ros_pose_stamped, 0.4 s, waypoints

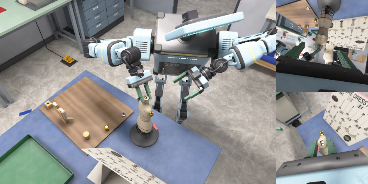R 534 -184 344, 52 39 -76, 62 -79 2, 28. L 449 -19 333, 40 -79 -47, 89 45 -1, 110. Base. Camera 1129 -148 1092, -64 -8 -76, -12 99 0
right_pose: {position: {x: 0.5344, y: -0.1838, z: 0.3439}, orientation: {x: -0.887, y: -0.308, z: -0.329, w: 0.104}}
right_gripper: {position: 0.0282}
left_pose: {position: {x: 0.4489, y: -0.0189, z: 0.3329}, orientation: {x: 0.447, y: 0.731, z: -0.272, w: 0.438}}
left_gripper: {position: 0.1100}
base: {forward: 0.0000, left: 0.0000, turn_left: 0.000}

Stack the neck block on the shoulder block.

right_pose: {position: {x: 0.5350, y: -0.1847, z: 0.3244}, orientation: {x: -0.887, y: -0.308, z: -0.328, w: 0.105}}
right_gripper: {position: 0.0442}
left_pose: {position: {x: 0.4492, y: -0.0189, z: 0.3326}, orientation: {x: 0.448, y: 0.731, z: -0.273, w: 0.437}}
